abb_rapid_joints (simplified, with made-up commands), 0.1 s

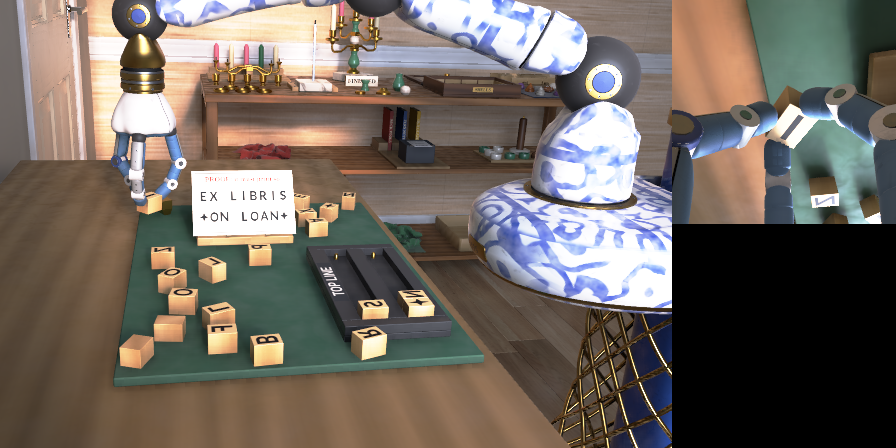R joints 22 65 28 46 -27 74 -143, 683 -125 74, 0 0 -100, -78 62 -1, 22, tips 0 -14 143, 21 7 146, -20 6 146. Torso joints 469. Base. Camera 624 927 377, -20 -93 -32, -98 20 5
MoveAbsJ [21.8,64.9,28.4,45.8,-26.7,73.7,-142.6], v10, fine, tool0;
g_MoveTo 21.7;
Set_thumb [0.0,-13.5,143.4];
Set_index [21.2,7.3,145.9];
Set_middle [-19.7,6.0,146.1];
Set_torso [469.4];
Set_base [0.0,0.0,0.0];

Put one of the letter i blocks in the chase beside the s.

MoveAbsJ [21.4,64.6,28.2,45.7,-26.5,74.2,-141.1], v20, fine, tool0;
g_MoveTo 7.2;
Set_thumb [0.0,-13.2,143.3];
Set_index [8.0,4.7,140.9];
Set_middle [-6.8,3.9,141.0];
Set_base [-0.1,-0.1,0.0];
